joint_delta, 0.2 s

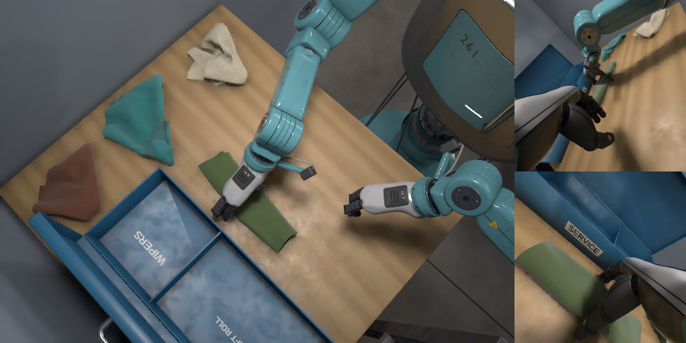R joints 51 10 -43 76 15 -73 33, 611 -86 865, -1 0 -100, 99 11 -1, 95, tips 15 -8 124, 21 102 125, 5 102 125. L joints 76 43 -82 128 45 -71 53, 427 83 954, 1 0 -100, -83 55 0, 31, tips 15 -24 124, 21 -70 125, 4 -70 125. Torso joints 318. Base. Camera 713 105 1773, -17 -24 -96, -82 57 1

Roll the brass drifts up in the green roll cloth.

R498499499493501503499499t500500500i500500500m499500500 L500500500499501500499501i500500500m500500500 B500500500
